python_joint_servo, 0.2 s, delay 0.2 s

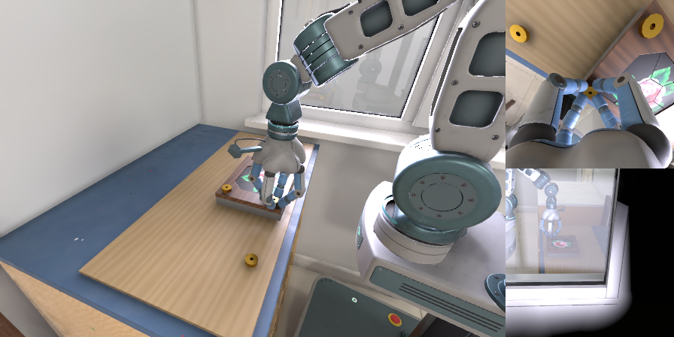R joints -73 77 -3 134 0 49 84, 368 143 60, 0 0 -100, 3 -100 0, 19, tips 0 -18 156, 20 0 156, 0 19 155, -18 0 156. Torso joints 527. Base. Camera 216 545 393, 40 -76 -51, -87 -49 4
arm.servo_j([-1.273, 1.343, -0.055, 2.344, -0.007, 0.854, 1.472])
arm.gripper.move(0.019)
arm.move_thumb(0.000, -0.018, 0.156)
arm.move_index(0.020, 0.000, 0.156)
arm.move_middle(0.000, 0.019, 0.155)
arm.move_ring(-0.018, 0.000, 0.156)
torso.move(0.527)
base.move(0.000, 0.000, 0.000)

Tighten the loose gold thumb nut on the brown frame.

arm.servo_j([-1.278, 1.354, -0.051, 2.340, -0.008, 0.852, 1.808])
arm.gripper.move(0.004)
arm.move_thumb(0.000, -0.006, 0.149)
arm.move_index(-0.002, -0.001, 0.143)
arm.move_middle(0.000, -0.001, 0.144)
arm.move_ring(0.004, 0.000, 0.143)
